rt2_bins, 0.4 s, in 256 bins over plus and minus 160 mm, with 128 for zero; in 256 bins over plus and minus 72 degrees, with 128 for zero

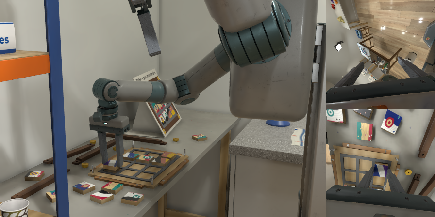R 549 -207 42, -2 -11 -99, 99 -15 0, 49. L 273 262 519, -41 65 -64, -1 -70 -71, 128. Base. Camera 35 999 539, 26 -94 -23, -96 -27 1

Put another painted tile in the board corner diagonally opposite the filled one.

0 128 129 120 128 128 128 178 128 128 128 128 128 128 0 128 128 128
